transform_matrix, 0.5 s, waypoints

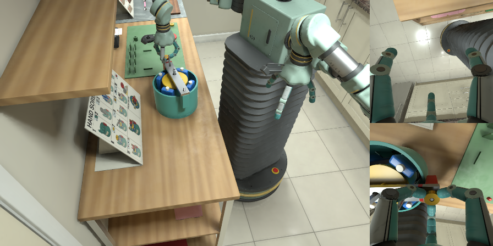R 444 -222 1056, 0 0 -100, -61 -79 0, 26, tips 0 -20 132, 18 11 133, -19 11 132. L 276 347 1188, 0 0 -100, 1 -100 0, 142, tips 0 82 147, 71 -41 147, -71 -41 147. Base. Camera 838 747 1780, -29 -59 -75, -88 47 -3
right matrix: 0.790 -0.614 0.000 0.444 -0.614 -0.790 -0.005 -0.222 0.003 0.004 -1.000 1.056; gripper: 0.026; thumb: 0.000 -0.020 0.132; index: 0.018 0.011 0.133; middle: -0.019 0.011 0.132
left matrix: 1.000 0.006 -0.003 0.276 0.006 -1.000 -0.002 0.347 -0.003 0.002 -1.000 1.188; gripper: 0.142; thumb: 0.000 0.082 0.147; index: 0.071 -0.041 0.147; middle: -0.071 -0.041 0.147
base: 0.000 0.000 0.000

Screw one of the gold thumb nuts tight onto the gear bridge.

right matrix: -0.152 -0.988 0.002 0.444 -0.988 0.152 -0.002 -0.222 0.002 -0.003 -1.000 1.056; gripper: 0.008; thumb: 0.000 -0.011 0.126; index: 0.006 0.003 0.124; middle: -0.007 0.004 0.124
left matrix: 1.000 0.006 -0.002 0.276 0.006 -1.000 0.000 0.346 -0.002 0.000 -1.000 1.188
